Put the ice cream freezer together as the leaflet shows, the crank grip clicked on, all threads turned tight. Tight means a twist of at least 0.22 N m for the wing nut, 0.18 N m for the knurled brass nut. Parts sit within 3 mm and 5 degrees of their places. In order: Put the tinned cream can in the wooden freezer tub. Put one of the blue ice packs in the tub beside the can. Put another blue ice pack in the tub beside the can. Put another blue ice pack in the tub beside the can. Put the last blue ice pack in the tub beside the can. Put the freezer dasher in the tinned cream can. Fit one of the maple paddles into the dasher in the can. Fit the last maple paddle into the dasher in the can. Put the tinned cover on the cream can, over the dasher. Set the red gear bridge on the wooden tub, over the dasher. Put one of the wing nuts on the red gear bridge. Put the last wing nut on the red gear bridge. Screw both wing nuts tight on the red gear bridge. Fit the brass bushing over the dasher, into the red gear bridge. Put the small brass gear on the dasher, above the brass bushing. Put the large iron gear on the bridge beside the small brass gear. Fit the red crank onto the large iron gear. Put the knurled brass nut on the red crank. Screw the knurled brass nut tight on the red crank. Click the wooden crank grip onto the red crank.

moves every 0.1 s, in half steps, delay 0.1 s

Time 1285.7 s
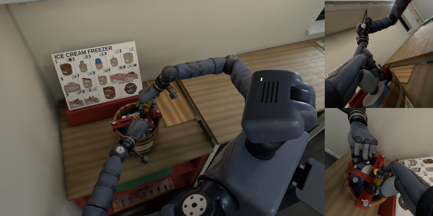C551 R496700411500600500405500468023t515530624i524567626m506568625r490540566l478539559e593654447 L499704388531574560467567434000t521456580i518453624m506456574r490460567l478461560e462675267

R502500499500538500500t501508497i500494498m500494498r500500499l501500499
R502502499499538498500t502518494i499489497m500489496r500500497l501500497 Li499498501
R502502499501538497500t503524491i498487496m499485495
R503500501502538499500r500500497 Li499497501
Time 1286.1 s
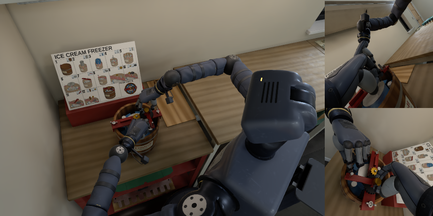C551 R496700410500600499400500494021t514532624i524566625m507570626r490540565l479539558e593654447 L498704388531574560467567434000t521456580i518454624m506456574r490460567l478461560e462675267

R503500501500538500500m499484494r500500497l501500498
R503500503500538500500i499490497l501501498e482498496
R505500503499538498500t506523491i499491497r500500497l500500498 Li499497501
R504500501499540498500r500500497l500500498
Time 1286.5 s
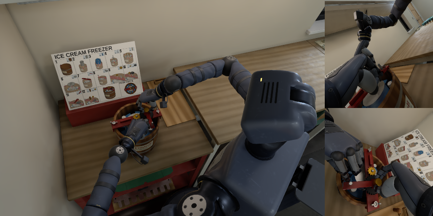C551 R496700410499600500402499522021t513532624i524564625m508571626r490540561l479540555e590655446 L498704388531574560467567434000t521456580i517453624m506456574r490460567l478461560e462674267

R502500499499540498500i497489497m498487496l500500498
R501498497501538497500
R501498497501536497500m499488496r500501498l500501498
R502500499499536498500 Li500501500
